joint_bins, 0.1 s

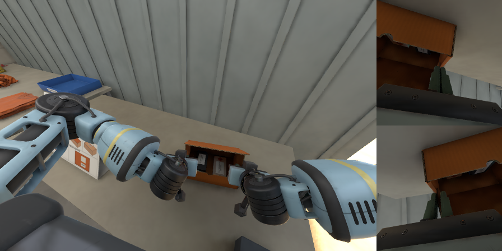R joints 125 27 -120 128 30 -79 115, 501 -88 111, 75 6 -66, -7 100 2, 9. L joints 118 31 -112 132 29 -91 115, 484 120 113, 75 5 -65, -9 100 -2, 2. Torso joints 400. Base. Camera 198 24 534, 73 22 -64, 28 -96 0

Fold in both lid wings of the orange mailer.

128 128 128 128 128 128 128 38 128 128 128 128 128 128 128 1 128 128 128 128
